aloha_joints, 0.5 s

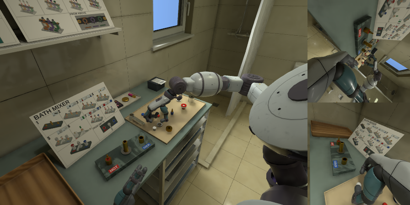R joints 117 60 -79 114 90 -55 15, 703 -144 883, -13 16 -98, 74 67 2, 27, tips 24 26 133, 25 91 135, 9 54 92. L joints 26 28 21 137 108 -71 114, 503 179 972, 7 -85 52, -45 44 78, 119, tips 21 14 152, 30 -130 154, 6 -130 154. Torso joints 288. Base. Camera 236 388 1504, 56 -61 -56, -75 -67 -1
[0.458, 0.486, 0.366, 2.388, 1.891, -1.234, 1.991, 1.00, 0.021, 0.014, 0.152, 0.030, -0.130, 0.154, 0.006, -0.130, 0.154, 2.045, 1.039, -1.386, 1.983, 1.571, -0.964, 0.254, 0.22, 0.024, 0.026, 0.133, 0.025, 0.091, 0.135, 0.009, 0.054, 0.092, 0.288, 0.000, 0.000, 0.000]

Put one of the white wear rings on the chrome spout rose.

[0.457, 0.485, 0.366, 2.386, 1.892, -1.235, 1.988, 1.00, 0.021, 0.014, 0.152, 0.030, -0.130, 0.154, 0.006, -0.130, 0.154, 1.994, 1.154, -1.364, 1.932, 1.721, -0.962, 0.077, 0.22, 0.024, 0.026, 0.133, 0.025, 0.090, 0.135, 0.009, 0.054, 0.092, 0.288, 0.000, 0.000, 0.000]
